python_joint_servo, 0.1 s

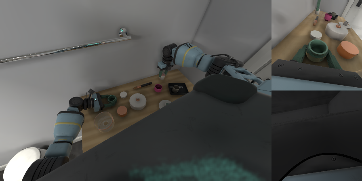R joints 78 56 -67 62 77 -80 9, 531 -518 43, 0 0 -100, -9 -100 0, 40. L joints 55 -3 -27 48 82 -71 90, 529 -75 14, -7 -92 -39, -100 8 0, 61. Torso joints 469. Base. Head -30 52. Camera 137 -38 581, 53 -31 -79, -50 -86 0
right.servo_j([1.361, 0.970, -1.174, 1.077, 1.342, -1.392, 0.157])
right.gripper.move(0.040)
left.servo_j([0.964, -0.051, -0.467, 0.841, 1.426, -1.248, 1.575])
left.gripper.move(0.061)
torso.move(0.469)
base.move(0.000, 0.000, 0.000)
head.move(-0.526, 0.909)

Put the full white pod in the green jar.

right.servo_j([1.377, 0.985, -1.167, 1.131, 1.339, -1.425, 0.185])
right.gripper.move(0.037)
left.servo_j([0.964, -0.050, -0.466, 0.840, 1.427, -1.248, 1.574])
left.gripper.move(0.051)
